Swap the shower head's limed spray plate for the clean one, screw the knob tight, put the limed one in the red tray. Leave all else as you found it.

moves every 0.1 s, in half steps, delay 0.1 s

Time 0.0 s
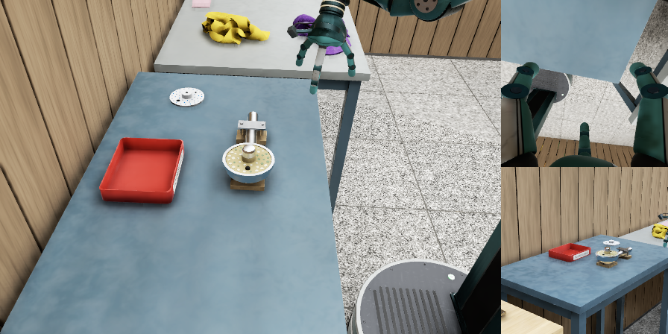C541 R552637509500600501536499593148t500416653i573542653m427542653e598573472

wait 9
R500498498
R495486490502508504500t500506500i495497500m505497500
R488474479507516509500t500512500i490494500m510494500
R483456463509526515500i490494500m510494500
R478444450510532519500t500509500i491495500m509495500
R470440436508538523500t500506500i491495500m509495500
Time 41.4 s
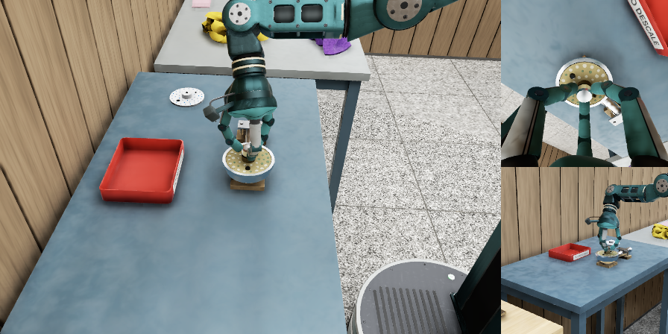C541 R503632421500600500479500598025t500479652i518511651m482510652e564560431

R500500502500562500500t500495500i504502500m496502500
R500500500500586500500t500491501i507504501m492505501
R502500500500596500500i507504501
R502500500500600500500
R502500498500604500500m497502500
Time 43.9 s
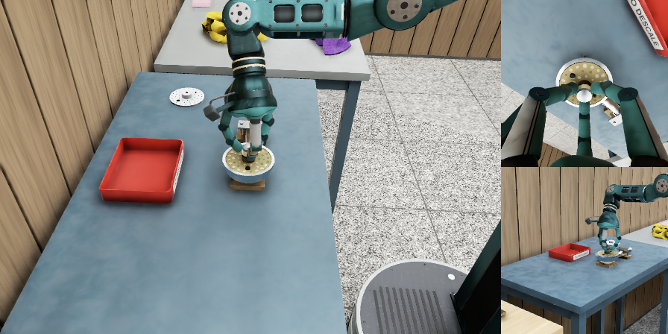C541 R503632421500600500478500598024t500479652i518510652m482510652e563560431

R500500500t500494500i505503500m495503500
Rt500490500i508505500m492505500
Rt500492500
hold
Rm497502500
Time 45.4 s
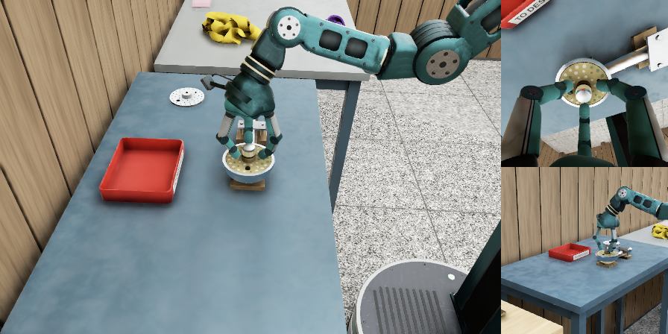C541 R503632421500600500590500543039t500473652i525514652m475514652e583582426

R500500498500530502500i490494500m510494500
R502500500500508500500t500503498i496498498m504497498
R502500502500498500500t500506497i493496496m508496496
R502502500500464498500t500510495i489493493m512493493
R502500500502424498500
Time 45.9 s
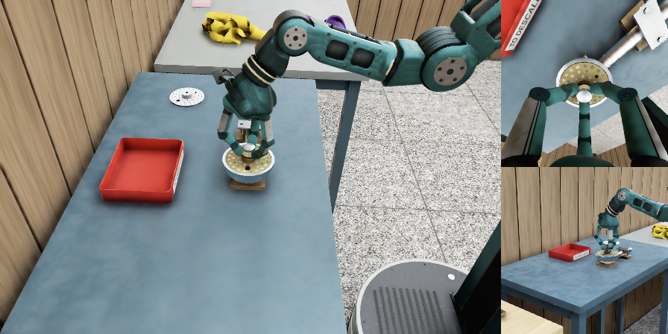C541 R503632421500600500595500532021t500481652i516509651m484509652e585584424

R502498502500404500500i490494495
R502498502498398500500m510494494
R502498502498396500500
R500498502500396500500
R500498502500402500500
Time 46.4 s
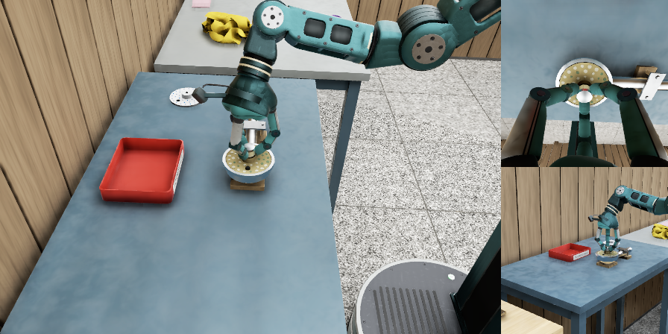C541 R503632421500600501531499595021t500481652i516509651m484509651e574574429

R502498502498410498500
R502498502498428498500t500505498i495497497m506496497
R502498502500458500500t500501500i499500500m501500500
R502498502500482500500t500499500i501500500m499500500
Rt500498500i501501500m499501500
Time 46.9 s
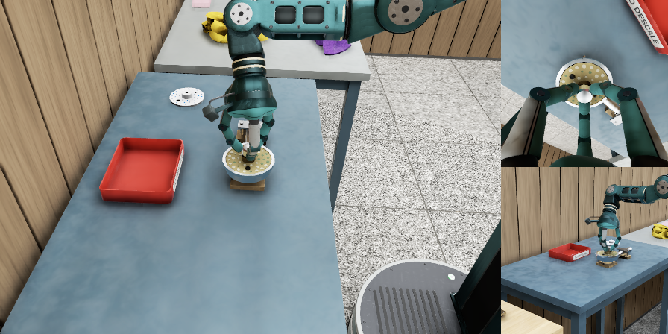C541 R503632421499600500479500598022t500481652i517510651m483510652e564561431

R500500502500516498500t500498500i502501500m498501500
R500500502500550498500t500498500i502501500m498501500
R500500500500576500500t500491500i508504500m493504500
R502500500500592500500t500489500m492505501
R502498498500600500500t500492500i507504501
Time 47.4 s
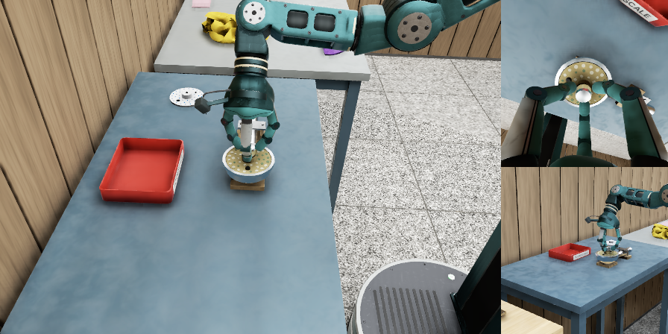C541 R503632421501600500529500596038t500471652i523513652m477513652e573573430

R502500498500602500500t500497500
R500500498500602502500t500503500i499499501m503498500
R500500498500604500500t500509500i493496500m508495500
R500500498500596500500t500512500i489494500m511494500
R500500498500562502500t500512500i489494500m510494500
